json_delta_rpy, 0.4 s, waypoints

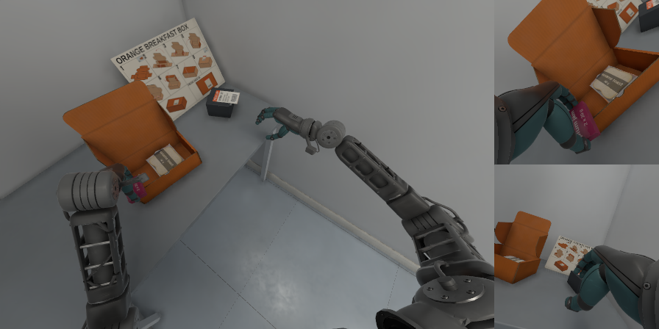R 583 -259 944, 44 50 -75, 75 25 61, 50, tips 15 14 124, 21 79 125, 4 79 126, -13 80 121. L 556 210 927, -1 8 -100, -98 -19 -1, 71, tips 15 -4 124, 21 -89 125, 4 -90 126, -12 -84 122. Base. Camera 220 -28 1436, 45 -20 -87, -41 -91 0

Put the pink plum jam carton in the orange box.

{"right": {"position": {"x": 0.1, "y": 0.5, "z": -0.2}, "rotation": {"roll": 0.1, "pitch": 0.0, "yaw": 0.0}, "thumb": {"thumb_x": -0.1, "thumb_y": 0.1, "thumb_z": 0.0}, "index": {"index_x": 0.0, "index_y": 0.2, "index_z": 0.0}, "middle": {"middle_x": 0.0, "middle_y": -0.1, "middle_z": 0.0}, "ring": {"ring_x": -0.1, "ring_y": 0.6, "ring_z": 0.5}}, "left": {"position": {"x": 55.9, "y": -23.1, "z": -3.8}, "rotation": {"roll": -0.2, "pitch": -0.1, "yaw": -0.1}, "grip": 0.58, "thumb": {"thumb_x": 0.1, "thumb_y": -8.2, "thumb_z": 0.6}, "index": {"index_x": -0.2, "index_y": 4.6, "index_z": 0.2}, "middle": {"middle_x": 0.0, "middle_y": 2.5, "middle_z": -0.1}, "ring": {"ring_x": 0.1, "ring_y": 0.3, "ring_z": 0.0}}, "base": {"forward": 0.1, "left": 0.0, "turn_left": 0.0}}
